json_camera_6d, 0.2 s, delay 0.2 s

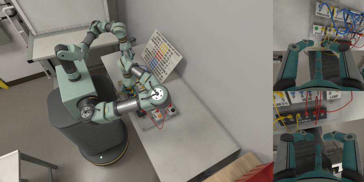R -31 6 979, 13 66 74, -22 75 -63, 29, tips 0 -23 132, 19 11 132, -19 11 132. L -56 -261 1166, 25 65 71, 87 17 -46, 30, tips 0 22 147, 20 -12 147, -20 -11 147. Base. Camera 1044, 0 -57 -82
{"right": {"position": [-0.031, 0.006, 0.979], "rotation": [0.968, 0.080, -0.236, -0.215, 0.745, -0.631], "gripper": 0.029, "thumb": [0.000, -0.023, 0.132], "index": [0.019, 0.011, 0.132], "middle": [-0.019, 0.011, 0.132]}, "left": {"position": [-0.056, -0.261, 1.166], "rotation": [0.423, -0.737, 0.527, 0.871, 0.172, -0.460], "gripper": 0.030, "thumb": [0.000, 0.022, 0.147], "index": [0.020, -0.012, 0.147], "middle": [-0.020, -0.011, 0.147]}, "base": [0.000, 0.000, 0.000]}

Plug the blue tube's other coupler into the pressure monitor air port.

{"done": true}
